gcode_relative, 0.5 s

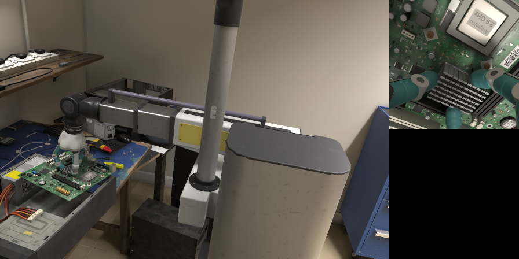R 73 665 155, -2 11 -99, -97 25 5, 40, tips 0 -27 146, 25 14 146, -26 14 146. Camera -785 93 784, 90 15 -41, 21 -97 10

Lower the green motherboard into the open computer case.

G91 G1 X-43.1 Y16.5 Z1.4 A0.4 B5.2 C7.3 S25.6
